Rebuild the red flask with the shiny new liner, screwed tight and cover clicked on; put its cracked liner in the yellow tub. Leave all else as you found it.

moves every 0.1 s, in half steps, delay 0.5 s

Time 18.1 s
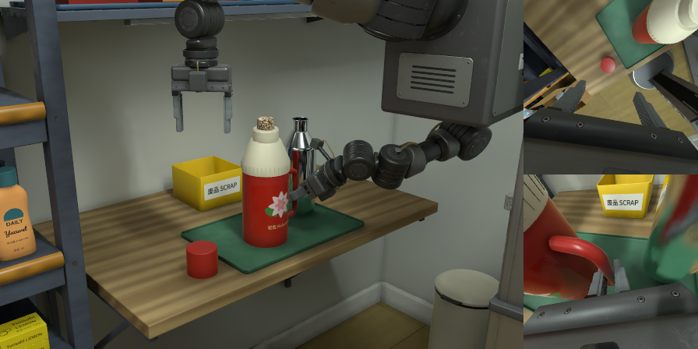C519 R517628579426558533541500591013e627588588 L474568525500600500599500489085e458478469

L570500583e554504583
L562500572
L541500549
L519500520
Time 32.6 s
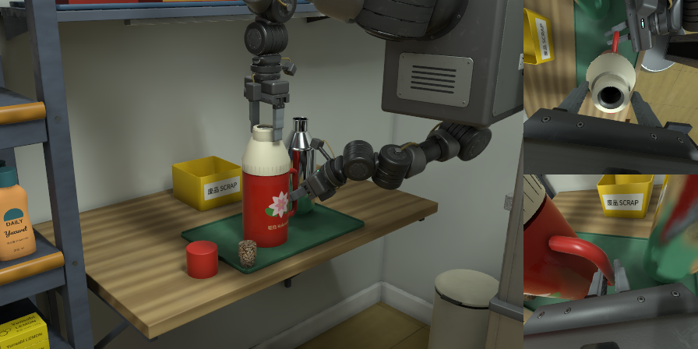C519 R517628579425558533541500591013e627588588 L504582561500600500550500413076e480482513

L500498500500612500500e504490500
L500500500502612501500e500500500
L500500500502612501500e498502499
L500500500500612500500
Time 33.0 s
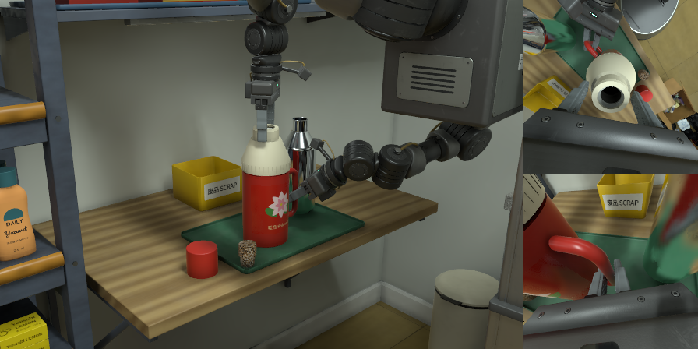C519 R517628579425558533541500591013e627588588 L504582561500600500470500404076e483477514

L500500500499612502500e502498501
L498500499501610503500
L498500499500610500500e497502498
L498500499500612500500
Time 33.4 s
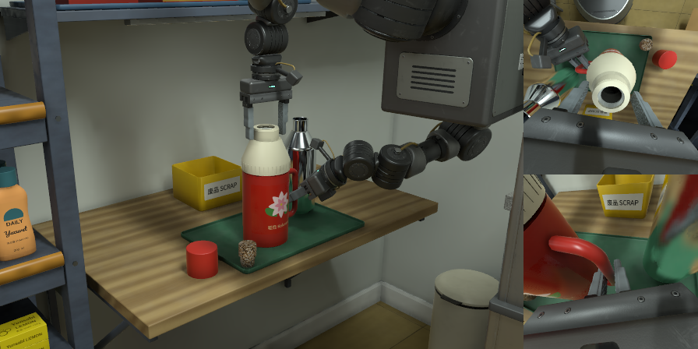C519 R517628579425558533541500591013e627588588 L504582561500600501406500466076e484475514

L499500502500612500500e498504499
L499500502501610503500
L500500500501612503500e497504498
L500498500499612502500
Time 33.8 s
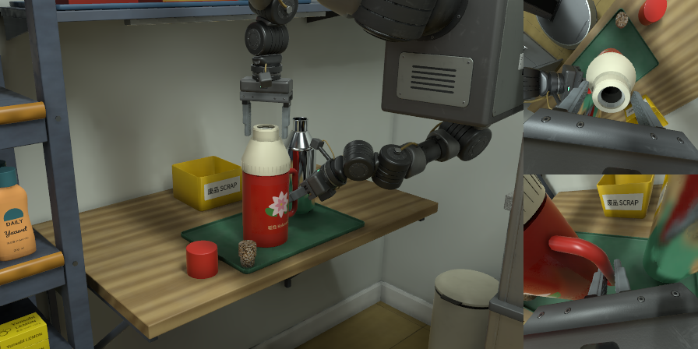C519 R517628579425558533541500591013e627588587 L504582561500600501407499536076e485474515

L500500500498586499500
L500500500500544500500
hold
hold
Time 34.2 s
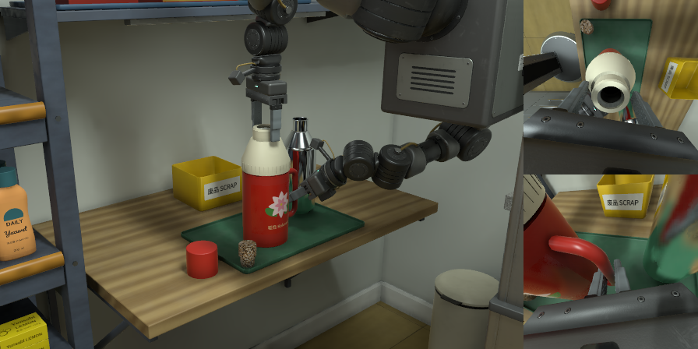C519 R517628579425558533541500591013e627588588 L504582561500600501463499593076e485474515

L498500499500500500500
hold
L500500500
L500500500500500500470
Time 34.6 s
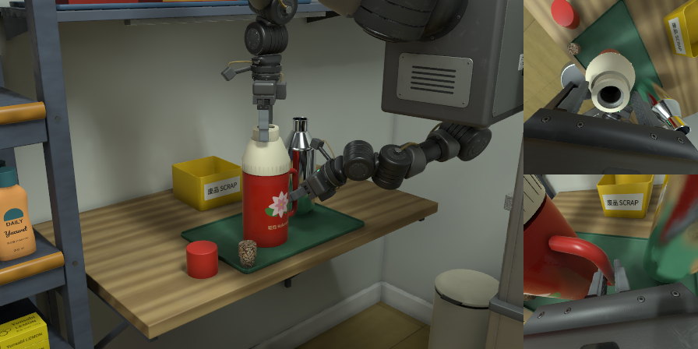C519 R517628579425558533541500591013e627588588 L504582561500600501512499599076e486473515

hold
hold
hold
hold
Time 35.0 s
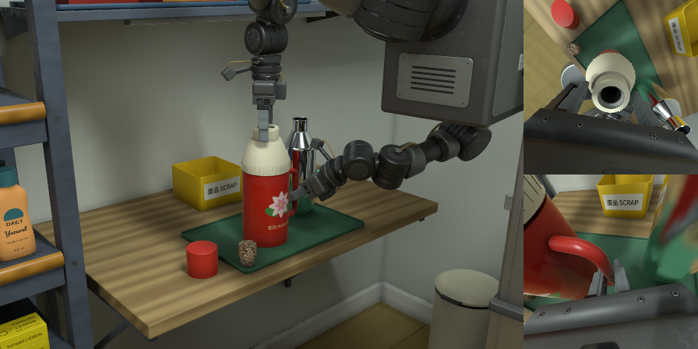C519 R517628579425558533541500591013e627588588 L504582561500600501512499599076e486473515

hold
L500500500500476500500
L500500500500432500500
L500500500501400498500
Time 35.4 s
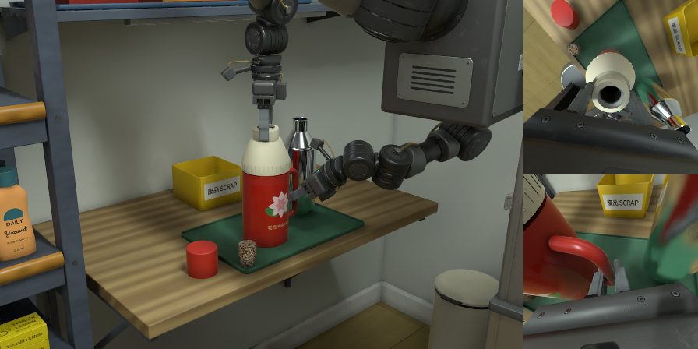C519 R517628579425558533541500591013e627588588 L504582561500600501512499599058e486473515

L500500500499388497500
L500500500499388497500
L500500500501388498500
L500500500501388498500
L500500500502388497500e486520492
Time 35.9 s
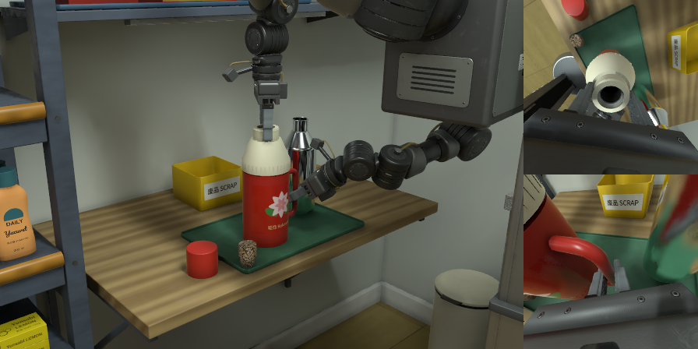C519 R517628579425557533541500591013e627588588 L504582561499600501480499598058e485474514

L500500500502388497500
L502500501502388497500
L500500500502388497500
L500500500502388497500
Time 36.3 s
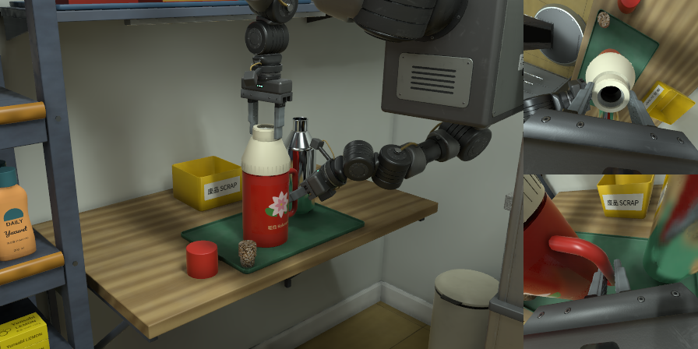C519 R517628579425558533541500591013e627588588 L504582561499600500415499553058e481479513

L502500501502388497500
L502500501504386498500e491510492
L502500501504388498500e496498495
L501500503504388498500
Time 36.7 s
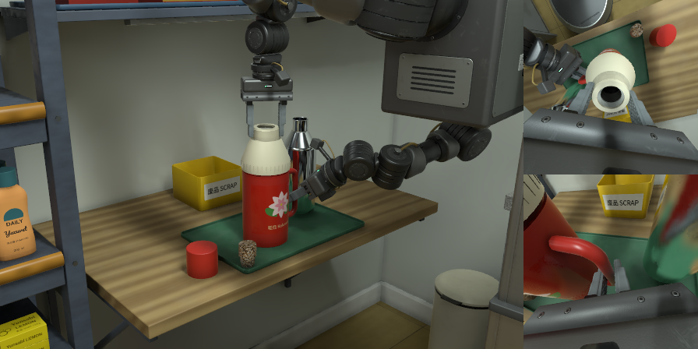C519 R517628579425558533541500591013e627588588 L504582561499600500404499474058e479484512

L501500503504390498500e496500495
L499500502504388498500
L499500502505388498500e493498492
L499500502504390500500e498498496
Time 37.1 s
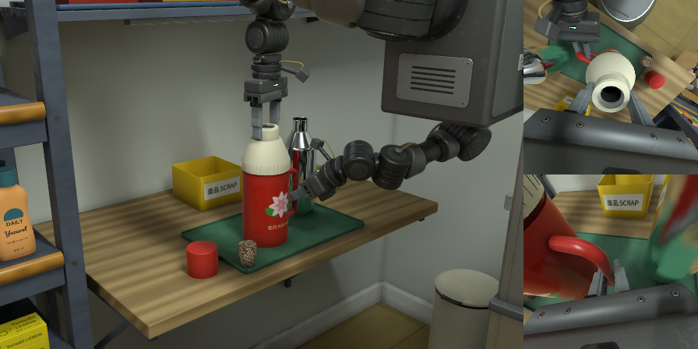C519 R517628579425557533541500591013e627588588 L504581560499600499454499411058e478488512

L499500502503388499500e496500495
L499500502502386501500e498496496
L499500502502388501500
L500498500502388501500e498496496
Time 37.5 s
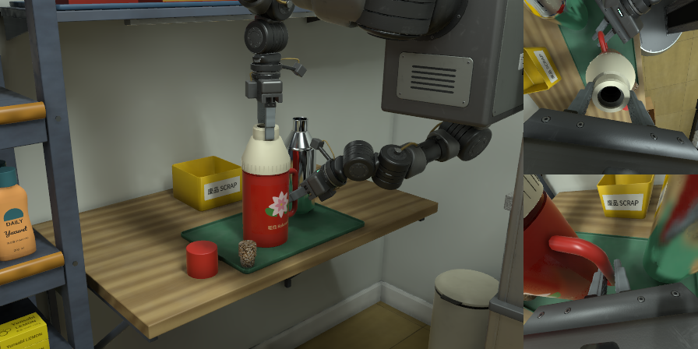C519 R517628579425557533541500591013e627588587 L504581561500600499533499406058e477488512

L500500500502390501500e498492496
L499500502502388501500
L500494500502412501500
L498488499500456500500
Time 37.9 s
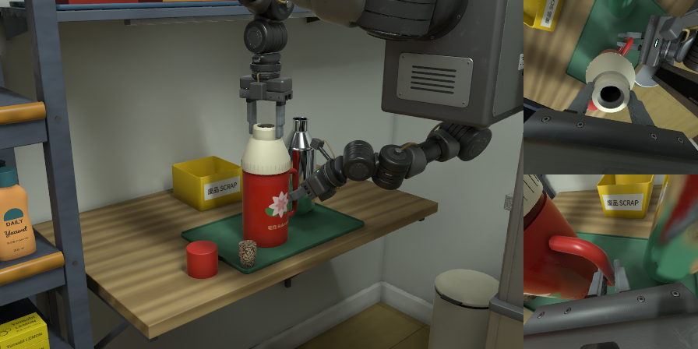C519 R517628579425557533541500591013e627588588 L504581561501600500592499460058e477488511

L500488500
L500492500
hold
hold
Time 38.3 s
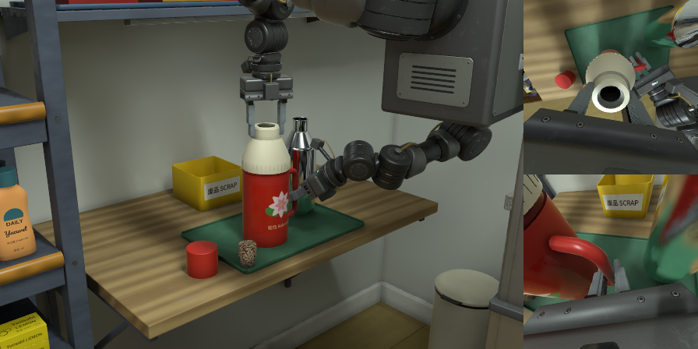C519 R517628579425558533541500591013e627588587 L504581561500600501590500543058e476489511

hold
L500480500
R500502500500500500524 L500458500e506456494
L500432500e507436488
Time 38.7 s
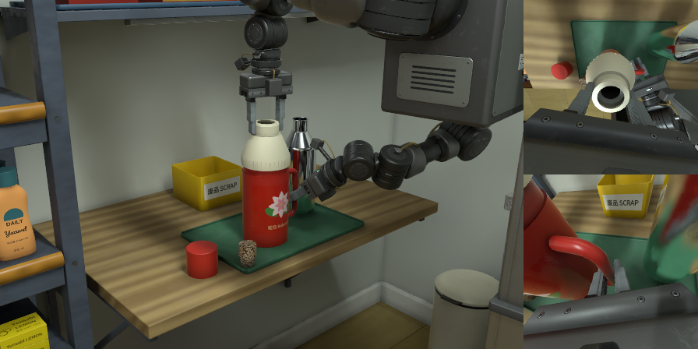C519 R517628579425558533541500591013e627588588 L504579561500600500588500547058e476489511

L501416498e513422485
R500498500 L497404494500506500500e516412477
R504494498 L491406483500518500500e510418466
R519482490 L475436458500548500500e487442449
R538468482502498501500 L458468432500580500500e467462428
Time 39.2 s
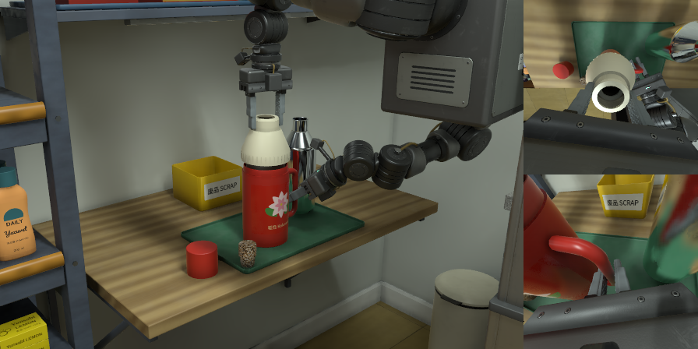C519 R517628579425558533541500591014e627588588 L504575561500600501588500547058e477485510

R546446471502490504500 L448492418500596500500e460476420
R544430463503480506531 L447500415499598502500
R530422464503472511500 L449504416499600502500
R514424467504468514500 L450504421499598502500
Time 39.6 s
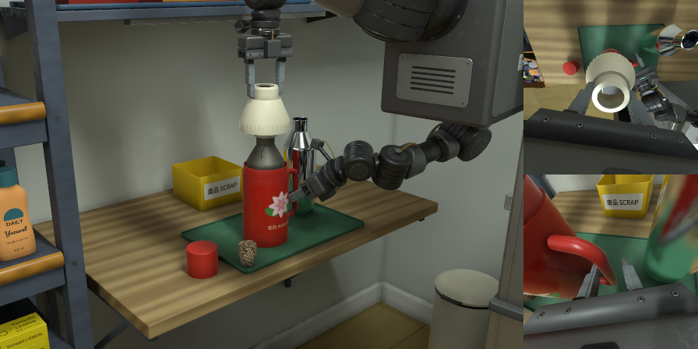C519 R517628579425558533541500591037e627588588 L503556559500600501591500542058e479468505

R505426471504466514500e516454569 L456504431499586502500
R498426471502464513500 L463504444499570502500
R491424472501464514500 L479502468499540502500
R483420474498464515500
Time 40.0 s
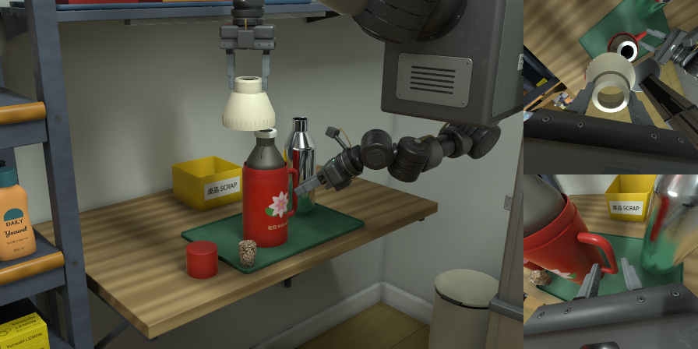C519 R526617574422555528534500594037e635587590 L493552543500600501598500479058e472461489

R465414480498466515500 L502500501498502499500
R447414488499470513500
R438424492499478511500e429430556 L499500502500500500500
R443444495498484508500e439446539
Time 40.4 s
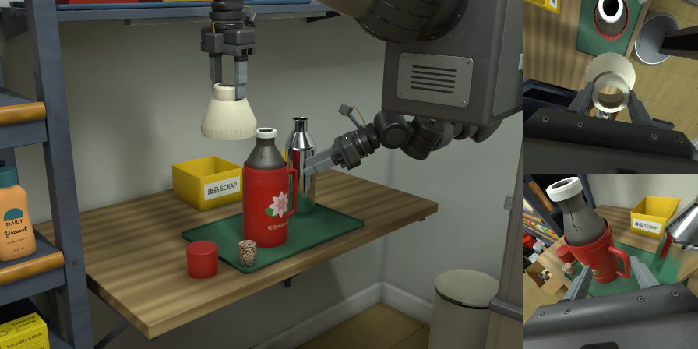C519 R528601567412547510511500599068e639578603 L484553529500600501567501426058e466461473

R465468496 Le503494499
hold
hold
R503500502
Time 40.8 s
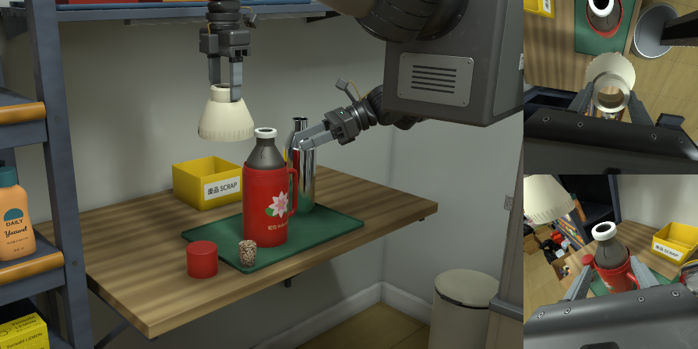C519 R521584563408537489488500599068e632565618 L484553527500600500562500421058e465461472

hold
hold
R496500500 L497500498
L497500498
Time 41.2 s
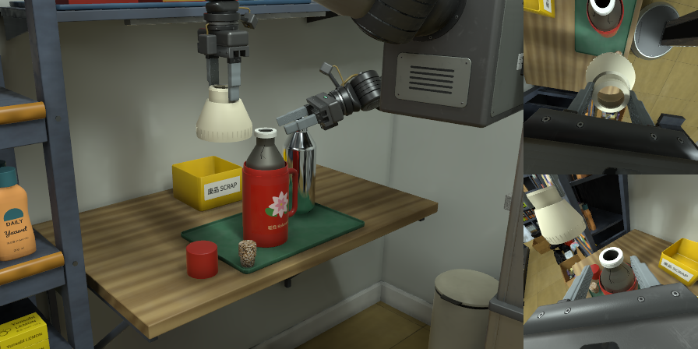C519 R513576562408534482481500598068e623557623 L483553527500600501562500422058e466460472

R500500500
hold
hold
hold
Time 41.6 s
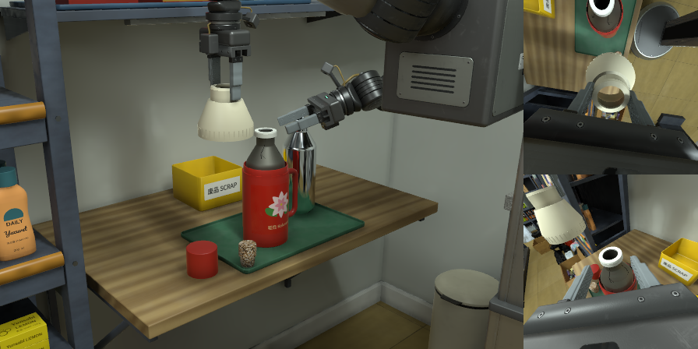C519 R513576563408534482481500598068e623557623 L483553528500600501562500422058e466460472

R467512493
R434524486
R422528483
R430524486
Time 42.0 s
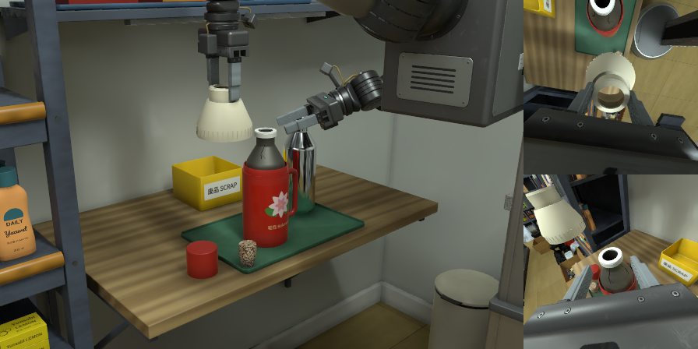C519 R513576563408534482481500598068e623557623 L483553527500600501562500422058e465460472

R459514491
hold
hold
R503498499500500500478
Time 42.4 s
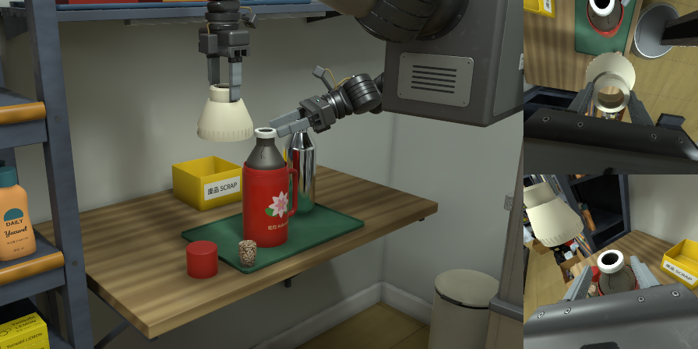C519 R506579561408534482481500598068e617559620 L483553527500600501562501422058e465460472

R500500500
hold
hold
R500496500
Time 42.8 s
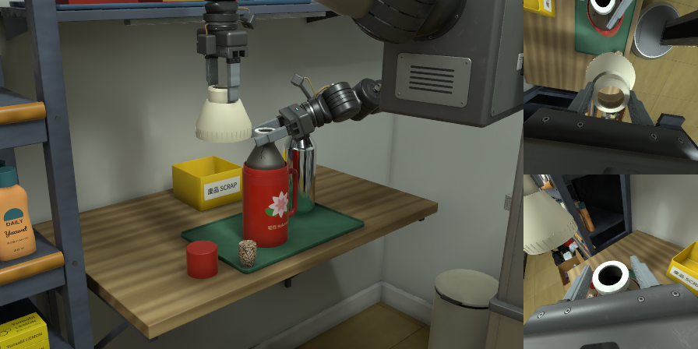C519 R496583559408534482481500598068e610561616 L482553527500600501562500422058e465460472

R502478501
R502456504e490474517
R510454522500506500500e500468525
R520464546500512500500
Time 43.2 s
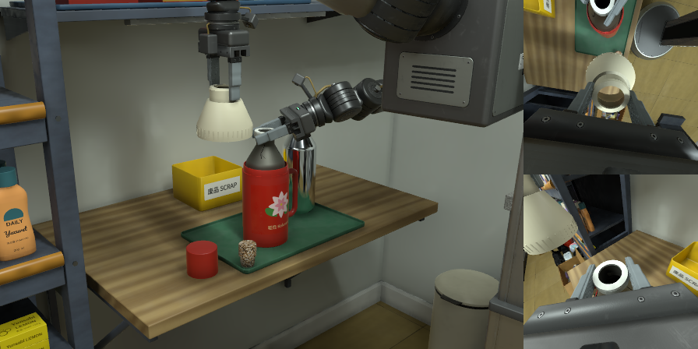C519 R497582559408534482481500598051e610561616 L483553527500600501562500422058e465460472

R535484575500520500500
R548498598500526500500
R554508611500528500500
R554510611500530500500e579494515
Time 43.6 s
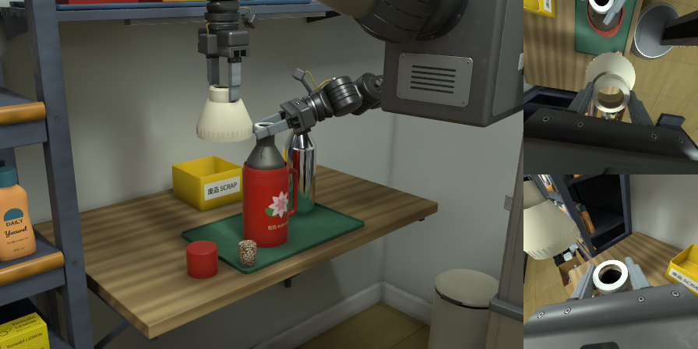C519 R497578560408534482481500598051e609559618 L483553527500600501562500422058e465460472

R552518610500530500500e576496508
R549526604502528501500e570500503
R543534591502524501500
R535534573500520500500
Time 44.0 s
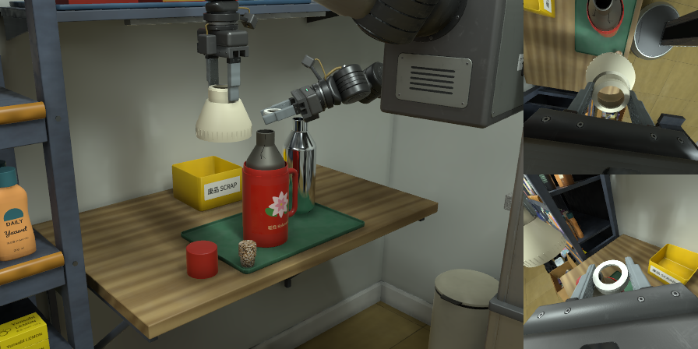C519 R504574574406534494494500600051e618555623 L482553527500600501562500422058e466460472

R520522541500512500500
hold
hold
hold
